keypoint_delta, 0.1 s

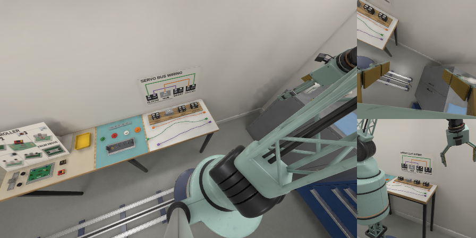R 653 490 513, 3 92 38, 81 -25 53, 176. Base. Head -17 58. Camera 968, 0 85 53, 100 0 0

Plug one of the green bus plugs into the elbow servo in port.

R456517536486494481474506519 B500500500
